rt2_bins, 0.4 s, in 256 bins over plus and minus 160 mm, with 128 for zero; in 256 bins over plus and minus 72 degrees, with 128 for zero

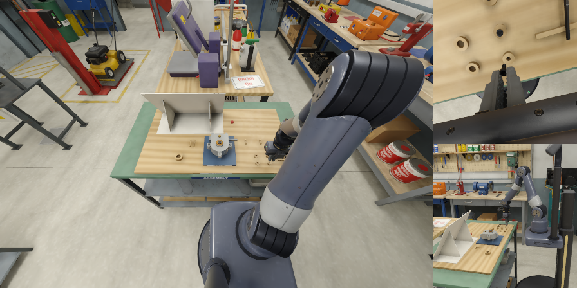R 378 -126 79, 0 0 -100, 0 -100 0, 8. Base. Head 0 54. Camera 14 153 714, 58 0 -81, 0 -100 0

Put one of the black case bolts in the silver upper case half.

0 133 193 157 128 128 128 255 128 128 128 128 128
